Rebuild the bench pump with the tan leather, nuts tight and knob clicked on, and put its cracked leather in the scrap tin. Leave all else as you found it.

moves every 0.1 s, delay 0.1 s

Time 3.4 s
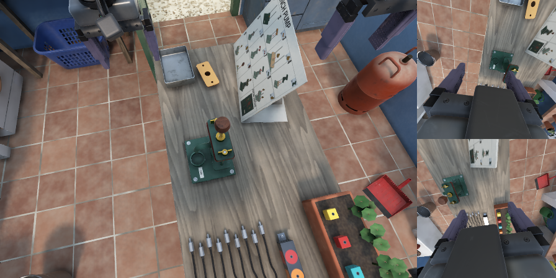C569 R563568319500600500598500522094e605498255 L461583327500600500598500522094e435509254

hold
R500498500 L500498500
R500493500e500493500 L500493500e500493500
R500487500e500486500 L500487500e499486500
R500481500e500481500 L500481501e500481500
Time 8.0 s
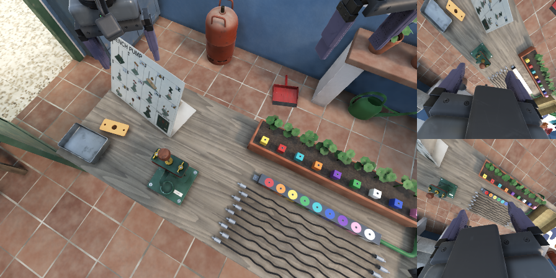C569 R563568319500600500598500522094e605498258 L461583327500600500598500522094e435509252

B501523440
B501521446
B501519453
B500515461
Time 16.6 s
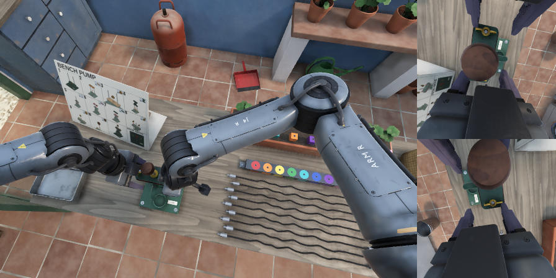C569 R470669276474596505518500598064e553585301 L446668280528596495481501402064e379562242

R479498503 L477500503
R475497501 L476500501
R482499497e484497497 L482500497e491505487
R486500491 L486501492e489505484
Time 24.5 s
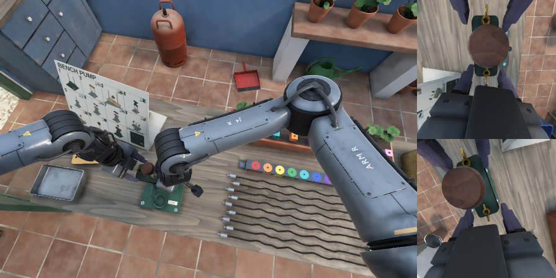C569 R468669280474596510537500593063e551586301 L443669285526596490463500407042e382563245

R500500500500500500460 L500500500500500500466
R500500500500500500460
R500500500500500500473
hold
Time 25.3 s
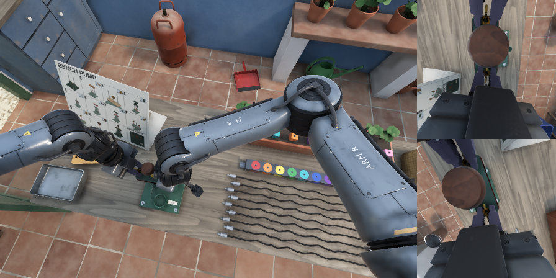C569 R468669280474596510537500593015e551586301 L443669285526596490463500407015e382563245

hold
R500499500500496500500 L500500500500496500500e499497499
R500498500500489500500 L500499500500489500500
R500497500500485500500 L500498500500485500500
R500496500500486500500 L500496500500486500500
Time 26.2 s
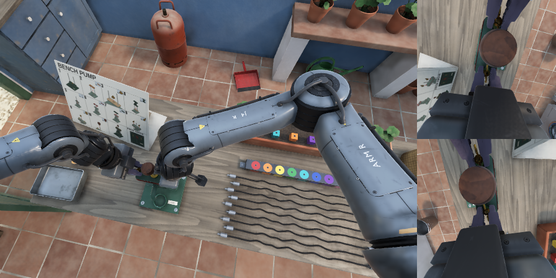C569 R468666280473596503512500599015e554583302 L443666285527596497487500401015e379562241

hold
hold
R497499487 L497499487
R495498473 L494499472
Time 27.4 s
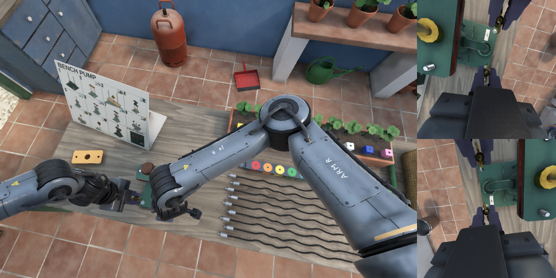C569 R464687258473596503512500599015e542599294 L438687263527596496487500401015e373578229

R500548500e501524489 L499548499
R500546500e500522489 L500546500
R501537500e499517490 L500537501
R501528500e499513492 L500528500
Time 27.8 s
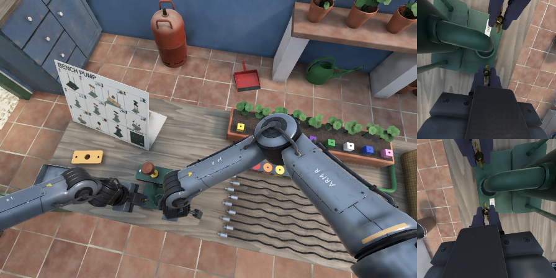C569 R464708258473596503512500599015e542608289 L438708263527596496487499401015e378589233

R500519501e499509494 L500519500
R500512501e499506496 L500513500
R500506500e500503498 L500506501
Re500501499
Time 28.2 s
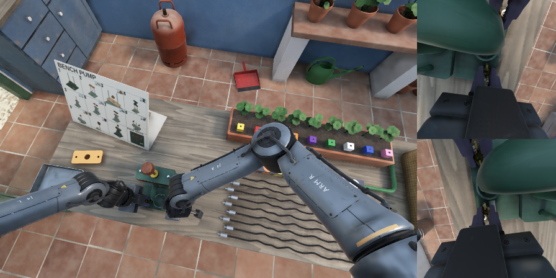C569 R464715258473596503512500599015e541611287 L439715263528596496487500401015e380593234

hold
hold
L500500500
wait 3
R500500500500501500540 L500500500500500500540
R500500500500501500540 L500500500500500500540
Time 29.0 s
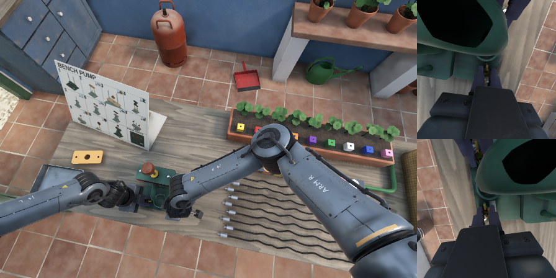C569 R464715258473596504513500599015e541611287 L439715263527596496487500401015e380593234

R500500500500500500540 L500500500500500500540
R500500500500500500540 L500500500500500500540
R500500500500500500540 L500500500500500500540
R500500500500500500535 L500500500500500500532
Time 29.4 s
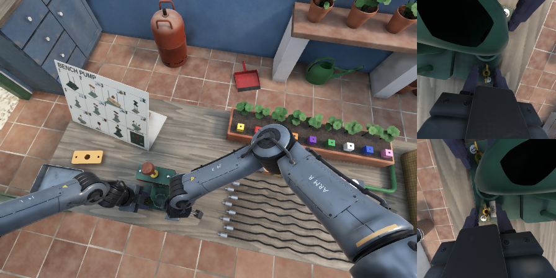C569 R464716258473596504513500599055e541611287 L438715263527596496487500401055e380593234

hold
hold
hold
hold
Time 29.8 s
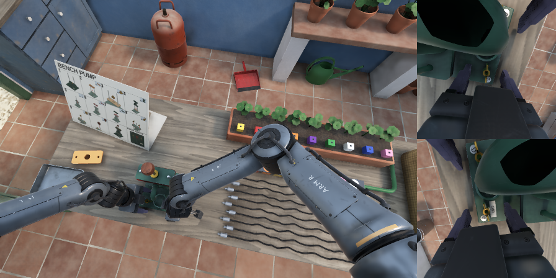C569 R464715258473596504513500599076e541611287 L438715263527596496487500401068e380593234

R500499500 L500499500
R504488499 L497490500
R508474499500500501500 L491478501
R514464504501501505500e526482519 L483472509500501497500
R520459509501502511500e542478523 L478471517499502492500
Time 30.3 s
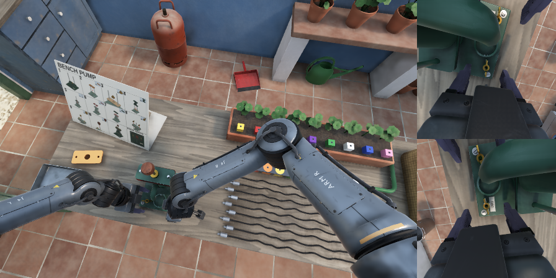C569 R467706259469595504513500599076e547607292 L434707264529596496487500401068e376587231

R524458513502502515500 L479475525498503488500
R526459515503503517500 L483481530497504486500
R521461518503503518500 L496487532497503484500
R514463524503502518500e559481503 L510492533497501484500
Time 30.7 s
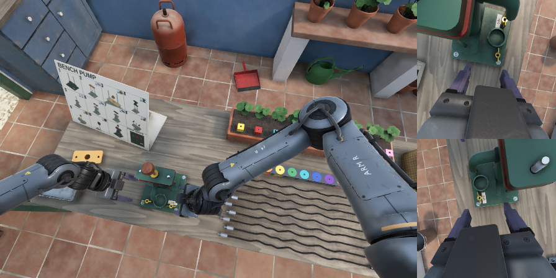C569 R478685266445583510518500598076e574598299 L428698278550586491482500402068e375584232

R502466531503501518500e546484499 L516496529497501486500
R490470535503501518500e532490497 L516497524498500489500
R473482529502500513500e503498500 L509498513499500493500
R458494520501500507500e475505503 L503500503
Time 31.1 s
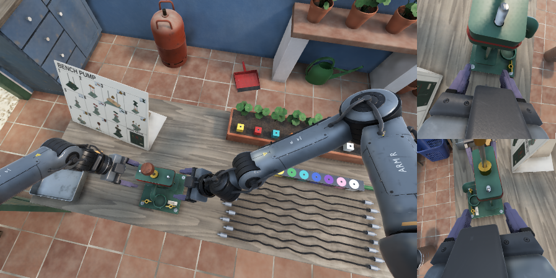C569 R473676278430570513518501598076e585593299 L434697287562578488481500402068e381588240

R455500512501500503500e465507503
R465502508e469505502 L499500500
R475502506
R479500504
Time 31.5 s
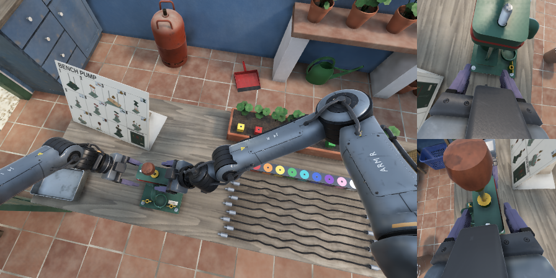C569 R457676283428568513518500598076e572596300 L434697287562578488481500402068e381588240

R487500502
hold
hold
hold
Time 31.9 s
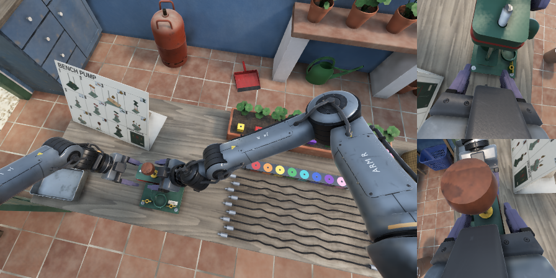C569 R454676283428568513518500598076e569596299 L434697287562578488481500402068e381588240

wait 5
R500500501500500500460
R500500501500500500460
R500500500500500500460
hold
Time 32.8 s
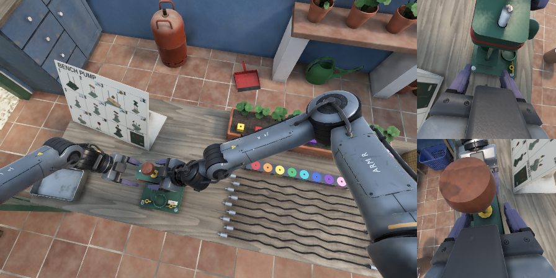C569 R454676283428568513518500598073e570596299 L434697287562578488481500402068e381588240

R500500500500500500460
R500500500500500500460
R500500500500500500490
R500500500500500500490
R500499500500500500490
R500498500
R500495500
R500489500
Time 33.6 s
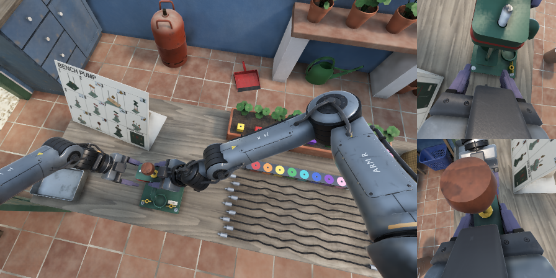C569 R454676283428568513518500598060e570596299 L434697287562578488481500402068e381588240

R500482500
R499476501e503485505
R501473501e502485504
R501475501500500502500e504488503
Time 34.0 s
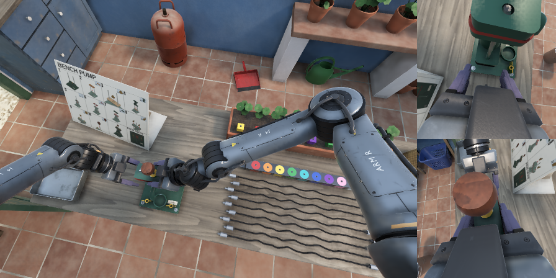C569 R454671283429569513518500598060e570592301 L434697287562578488481500402068e381588240

R501481501
hold
hold
hold
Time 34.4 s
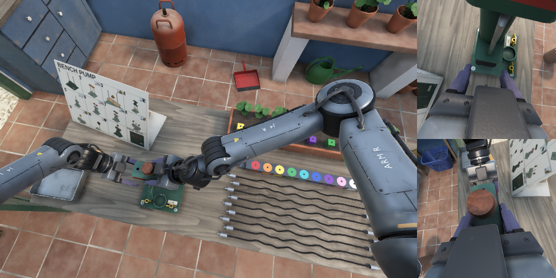C569 R454665283428568513518500598060e571590302 L434697286562578488481500402068e381588240

hold
hold
R499495501
R498495501
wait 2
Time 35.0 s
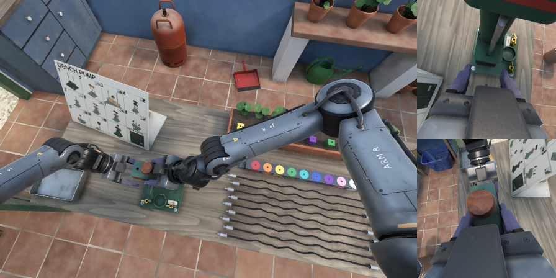C569 R454665283428569513518500598060e570590302 L434697286562578488481500402068e381588240

R500495501
R500494501
R500491501
R500487500
R500475500
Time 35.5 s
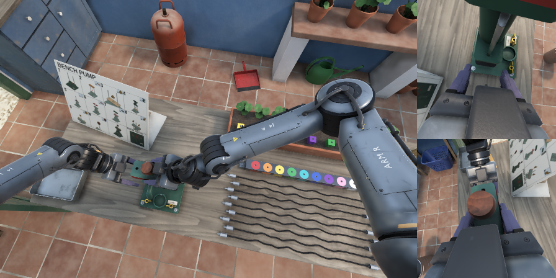C569 R454664283429569513518500598060e571589302 L434697286562578488481500402068e381588240

R500464501e502476505
R499454502e502470506
R500451501e503470504
R500449501e501473503 Le501500500
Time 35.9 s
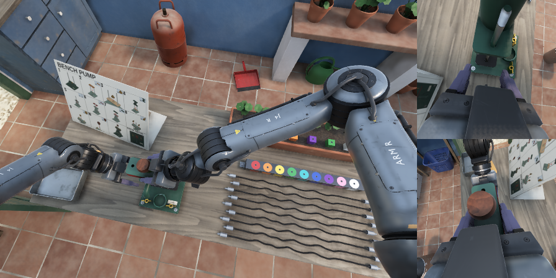C569 R454647283429569513518501598060e571577304 L434697286562578488481500402068e381588240

R500449502e501472502 Le501500500
R501450503e502471501 Le501501500
R505453506e507471500 Le501500500
R518464516e527476498
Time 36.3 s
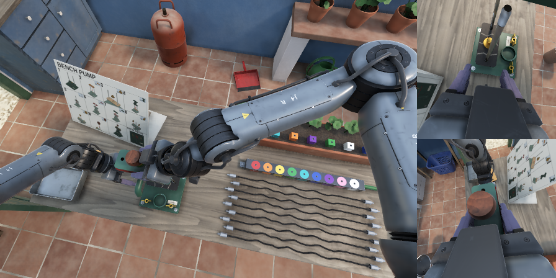C569 R454630283429569513518501598060e572565305 L434697286562578488481500402068e381588240

R532478527 L501501501
R542491534 L510506499e503502503
R543497535 L518511498
R543501535 L520514497
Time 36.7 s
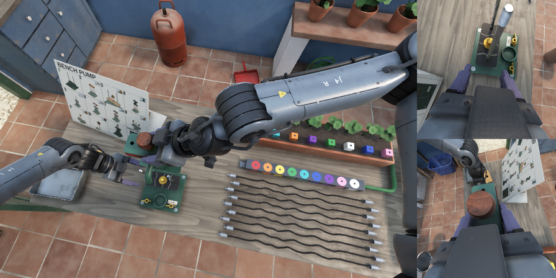C569 R468623294428569513518500598060e593563301 L437699286562578488481500402068e383589241

R542502533 L519515497
R535499528 L515513498
R525498521e522499489 L510510499
R512497511e511497494 L503505500
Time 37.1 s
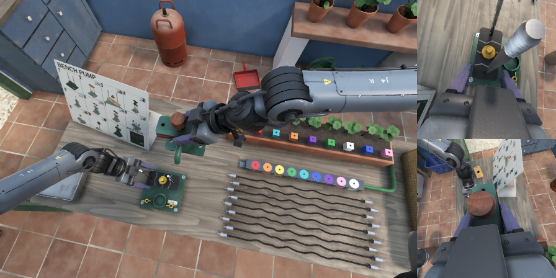C569 R485626308429569513518500598060e609565295 L445705284562578488481500402068e385594242

R504496504
hold
hold
hold
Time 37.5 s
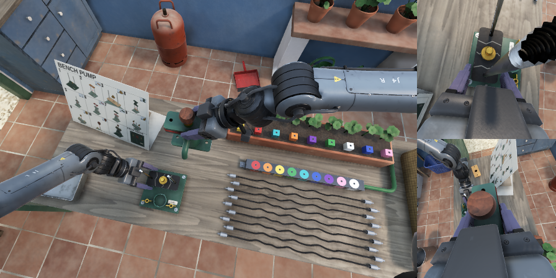C569 R486626309428569513518500598060e610565294 L445706284562578488481500402068e386595242

hold
L500499502
L500499503
hold
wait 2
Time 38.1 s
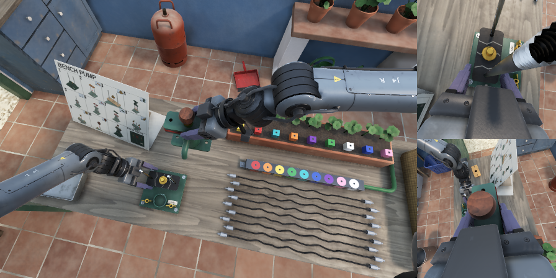C569 R486626309428569513518500598060e610565294 L445706285562578488481500402068e386594243

L499500501500500500460
L499500501500500500460
L500500501500500500460
hold
L500499501500500500460
L500499501500500500490
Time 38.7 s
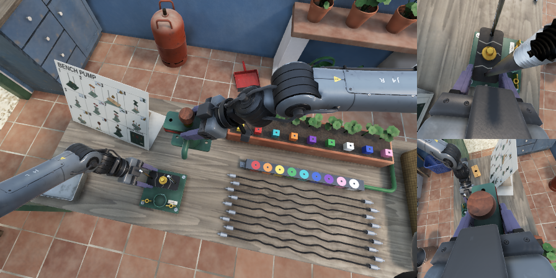C569 R486626309428569513518500598060e610565294 L445706285562578488481500402059e386595243

L500495501500500500490
L500486501500500500490
L500474502
L500462502
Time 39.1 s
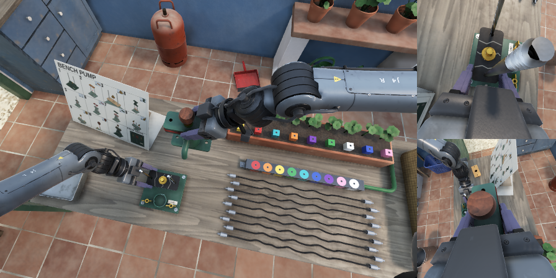C569 R486626309428569513518500598060e610565294 L445702285562578488481500402059e383591241

L499453502
L499450501
L500450501e487472490
L501451501
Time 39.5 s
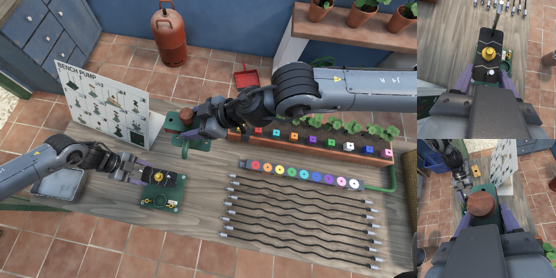C569 R486626309428568513518500598060e610565294 L445682285561578489482500402059e377580236

L500451501500499500500
L499452501500498500500
L497462500499492499500
L494479499499482499500
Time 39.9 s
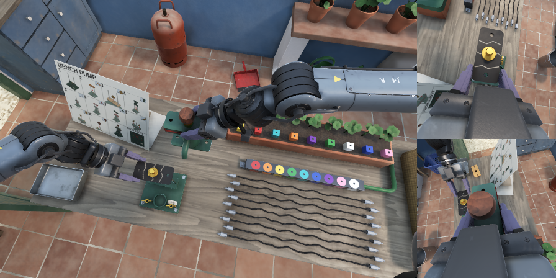C569 R486626309428569513518500598060e610565294 L445661285562578491485500401059e372571228

L492492497500476499500
L490499497500474500500
L486502500500473500500
L483504502501473499500
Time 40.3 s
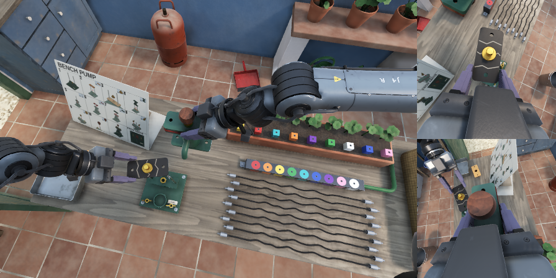C569 R486626309428569513518500598060e610565294 L441658283561578512521499402059e366573211

L480505503501473499500
L477505503500473500500
L474505505500473500500
L472506505500473500500
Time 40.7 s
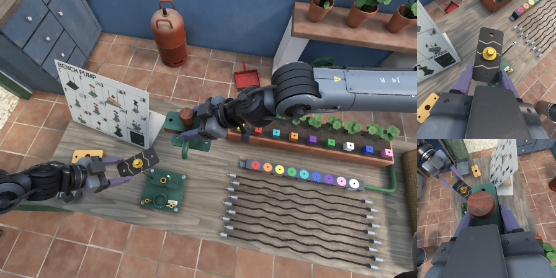C569 R486626309428569513518500598060e610565294 L430661284549578539563499422059e364573197

L469507505500473500500
L467508505501473500500
L466509504501473500500
L464509504500473500500
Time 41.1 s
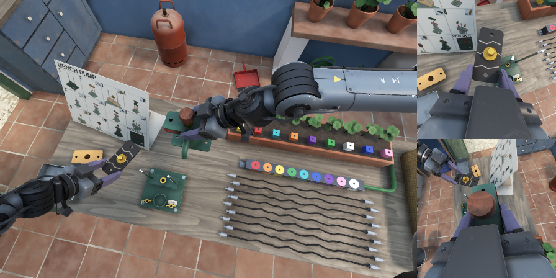C569 R486626309428569513518500598060e610565294 L417664286532578554586500450059e364573189

L463510504500474500500
L462511503501474501500
L461512501501473501500
L460512500500473500500
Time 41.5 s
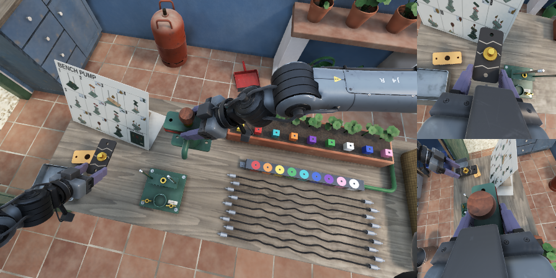C569 R486626309428569513518500598060e610565294 L401669287507578562599500488059e364574187

L461513500500473500500
L461514500500473500500e500503512
L463515499500473500500
L463514498501473501500
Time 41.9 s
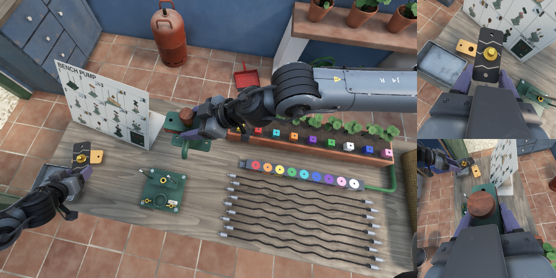C569 R486626309428569513518500598060e610565294 L384675286482578560596499529059e364575191

L465517496500473501500
L466517496500473500500
L468517497500473500500
L470518496500473500500
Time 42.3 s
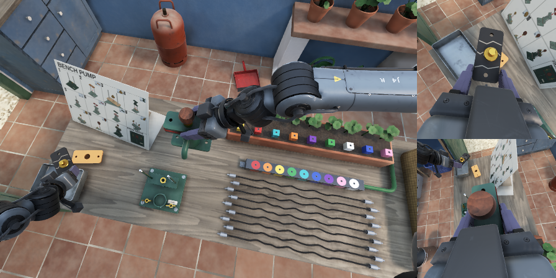C569 R486626309428569513518500598060e610565294 L369683284459578548576500565059e365579199

L473519496500473500500
L475520496500473500500e508515532
L479520498500474501500e511521531
L482520499500475501500e513528524
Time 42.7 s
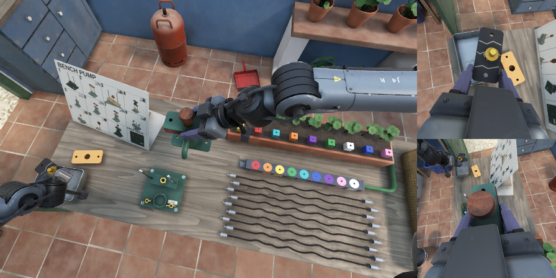C569 R486626309428569513518500598060e610565294 L357691281444578528544500590059e368586211

L486523497500478500500e515534515
L491524498500485500500e513529509
L495521499500492500500
L498511501
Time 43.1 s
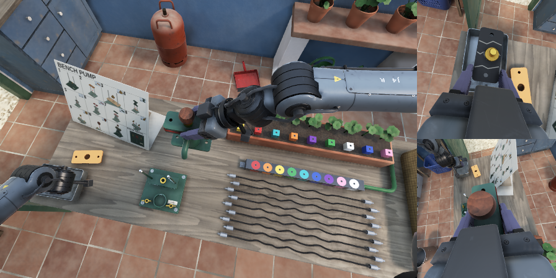C569 R486626309428569513518500598060e610565294 L352702280438578510517500599059e374598217

hold
hold
hold
L499509502500500499500e503507499
